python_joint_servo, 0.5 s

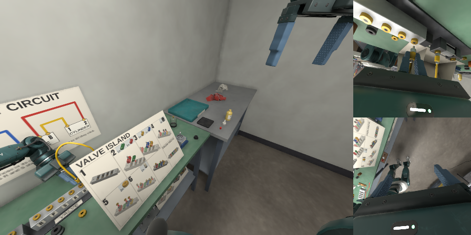R joints -11 139 39 86 -41 108 -154, 367 -311 1400, 0 0 -100, 0 -100 0, 110. L joints 75 59 -99 60 -48 88 57, 436 371 943, -30 -61 -74, 90 -43 -1, 14. Torso joints 489. Base. Camera 118 -11 1437, 83 -11 -55, -13 -99 0
right.servo_j([-0.185, 2.423, 0.678, 1.497, -0.712, 1.893, -2.681])
right.gripper.move(0.110)
left.servo_j([1.306, 1.025, -1.735, 1.053, -0.835, 1.537, 0.998])
left.gripper.move(0.014)
torso.move(0.489)
base.move(0.000, 0.000, 0.000)

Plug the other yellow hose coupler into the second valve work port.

right.servo_j([-0.187, 2.424, 0.678, 1.495, -0.711, 1.892, -2.681])
left.servo_j([1.272, 1.006, -1.736, 1.021, -0.834, 1.518, 0.970])
left.gripper.move(0.000)
